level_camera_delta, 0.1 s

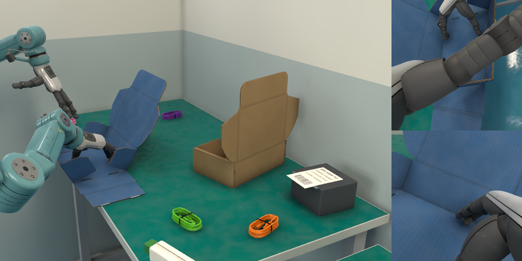R -309 554 1218, -16 90 40, 87 -6 49, 94, tips 14 -7 124, 21 102 125, 3 102 126. L -483 433 1361, -36 93 10, -89 -38 25, 96, tips 122 -1 32, 27 -143 97, 4 -154 102. Base. Camera 1374, 0 35 94, 100 0 0

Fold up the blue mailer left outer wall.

R501501500500500500496t498504501i500500500m499500500 L500499500t500501501i500498497m500500500 B500500500
